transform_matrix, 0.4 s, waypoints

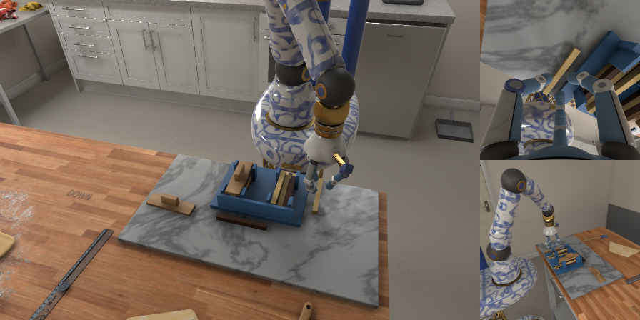R 381 126 62, 0 0 -100, 5 -100 0, 29, tips 0 -23 147, 20 11 147, -20 12 147. Base. Camera 1013 133 625, -74 -24 -63, -29 96 -3
matrix: 0.999 0.051 -0.001 0.381 0.051 -0.999 -0.002 0.126 -0.002 0.002 -1.000 0.062; gripper: 0.029; thumb: 0.000 -0.023 0.147; index: 0.020 0.011 0.147; middle: -0.020 0.012 0.147
base: 0.000 0.000 0.000

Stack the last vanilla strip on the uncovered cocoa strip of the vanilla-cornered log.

matrix: 1.000 -0.013 -0.002 0.379 -0.013 -1.000 -0.002 0.123 -0.002 0.002 -1.000 0.035; thumb: 0.000 -0.022 0.147; index: 0.019 0.011 0.147
